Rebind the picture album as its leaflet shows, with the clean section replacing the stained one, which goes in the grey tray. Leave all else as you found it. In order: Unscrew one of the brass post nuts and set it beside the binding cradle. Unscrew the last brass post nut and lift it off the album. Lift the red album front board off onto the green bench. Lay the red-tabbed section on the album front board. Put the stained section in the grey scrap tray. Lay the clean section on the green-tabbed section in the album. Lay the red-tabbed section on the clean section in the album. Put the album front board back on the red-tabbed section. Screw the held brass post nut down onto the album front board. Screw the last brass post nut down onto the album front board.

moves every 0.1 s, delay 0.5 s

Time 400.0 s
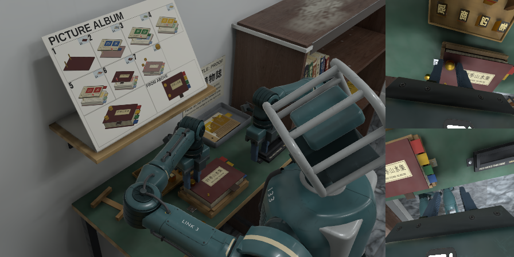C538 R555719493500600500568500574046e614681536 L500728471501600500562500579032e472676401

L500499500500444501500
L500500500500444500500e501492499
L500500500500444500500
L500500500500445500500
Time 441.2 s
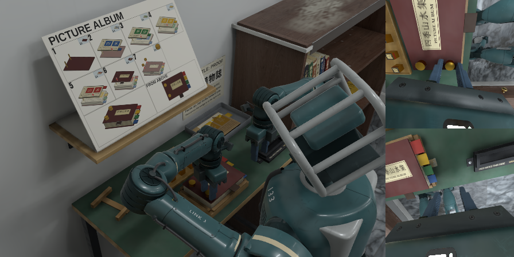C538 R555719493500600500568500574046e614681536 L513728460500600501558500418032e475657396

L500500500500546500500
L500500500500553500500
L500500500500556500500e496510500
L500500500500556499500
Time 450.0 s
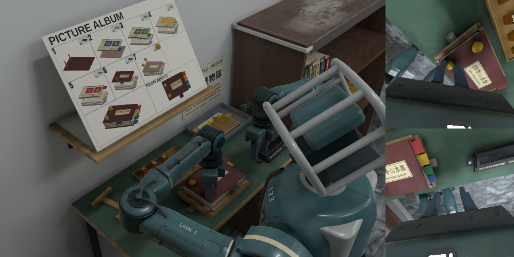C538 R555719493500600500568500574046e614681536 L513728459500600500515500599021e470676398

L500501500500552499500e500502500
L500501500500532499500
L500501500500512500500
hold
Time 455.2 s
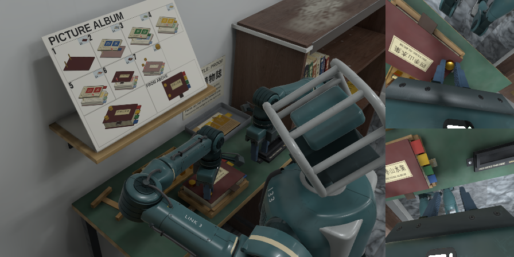C538 R555719493500600500568500574046e614681536 L513728459500600500461500408021e472665397

L500501500500521500500
L500501500500533499500
L500501500500545499500e499506501
L500501500500538500500
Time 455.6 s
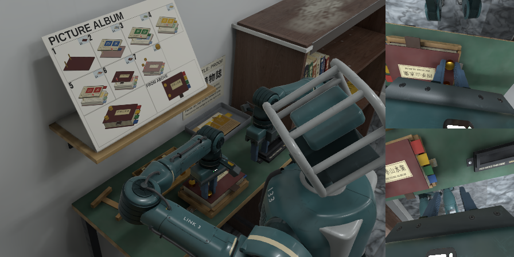C538 R555719493500600500568500574046e614681536 L513728459500600500424500435021e472667397

L500501500500526500500
L500501500500520500500
L500501500500518500500
L500501500500518499500
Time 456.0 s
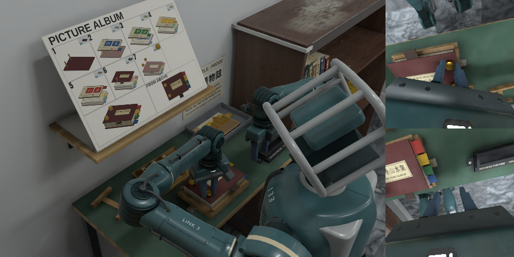C538 R555719493500600500568500574046e614681536 L513728459500600500406500467021e471669397

L500501500500521499500
L500501500500533500500
L500501500500547500500e499504500
L500501500500554500500
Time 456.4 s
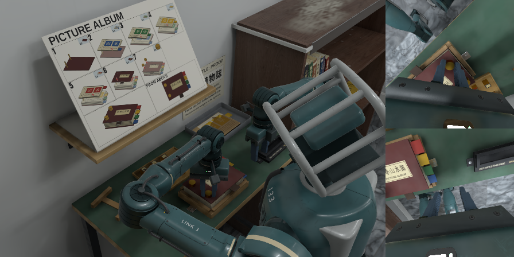C538 R555719493500600500568500574046e614681536 L513728459500600500401500513021e471671397

L500501500500555500500
L500501500500556499500
L500501500499553499500e499505500
L500501500499541500500
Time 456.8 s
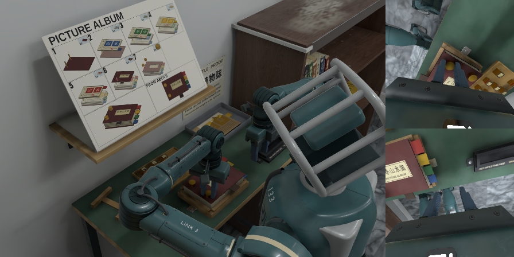C538 R555719493500600500568500574046e614681536 L513728459500600500412500547021e470673398

L500500500500483500500
L500500500501468500500
hold
hold
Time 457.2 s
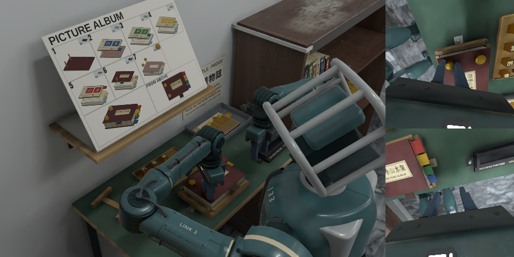C538 R555719493500600500568500574046e614681536 L513728459500600500473500596021e470675398

hold
L500500500500505500500
L500500500500511500500
L500500500500513500500
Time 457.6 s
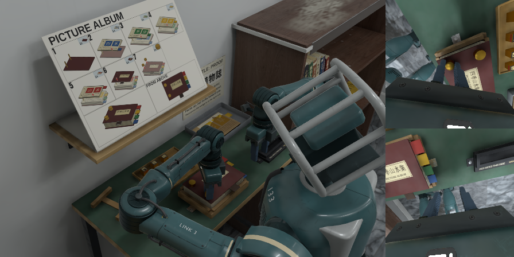C538 R555719493500600500568500574046e614681536 L513728459500600500477500597021e470676398

L500500500500512500500
L500500500500508500500
hold
hold
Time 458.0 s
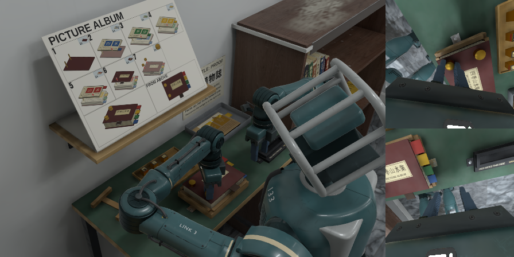C538 R555719493500600500568500574046e614681536 L513728459500600500482500598021e470676398

L500500500500501500539
hold
hold
hold
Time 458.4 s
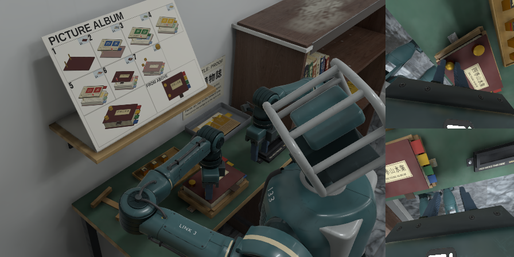C538 R555719493500600500568500574046e614681536 L513728459500600500496500600021e470676398

hold
hold
L500498500
L500489500
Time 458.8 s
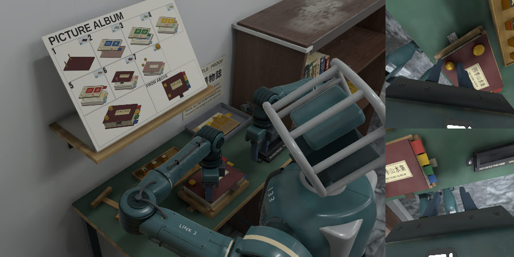C538 R555719493500600500568500574046e614681536 L513728459500600500497500600039e470676398

L500479499
L501477492500501500500
L502479482500502500500
L503478468500504500500
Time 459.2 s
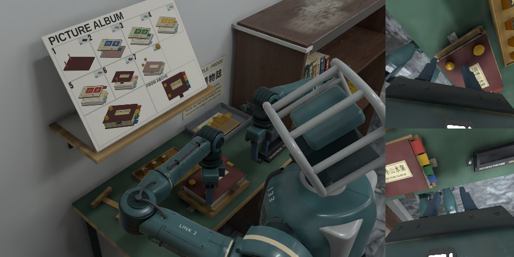C538 R555719493500600500568500574046e614681536 L513728459500600500497500600060e470676398

L504477459501506500500
L503480461500506500500
L502486470499504500500e495491477
L501492483
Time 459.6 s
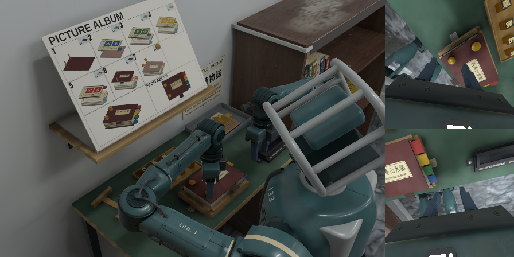C538 R555719493500600500568500574046e614681536 L513720457500600500498500600060e470673397

hold
hold
hold
hold
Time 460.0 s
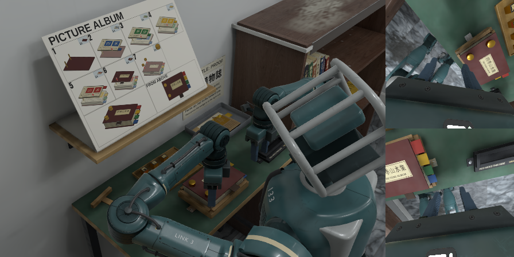C538 R555719493500600500568500574046e614681536 L514711441500600501505499600060e467669386

hold
hold
hold
hold
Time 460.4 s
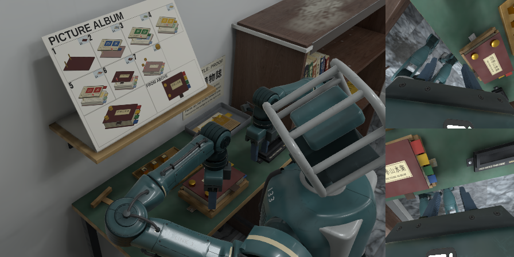C538 R555719493500600500568500574046e614681536 L514710439500600500506500600060e466667383

hold
hold
hold
hold
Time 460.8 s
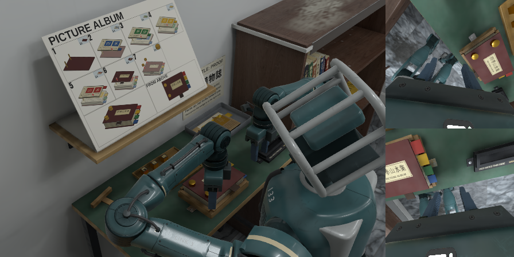C538 R555719493500600500568500574046e614681536 L514710439500600500506500600060e466667383

hold
hold
hold
hold
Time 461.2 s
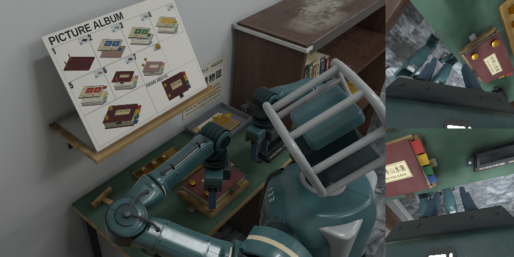C538 R555719493500600500568500574046e614681536 L514710439500600500506500600060e466667383

done
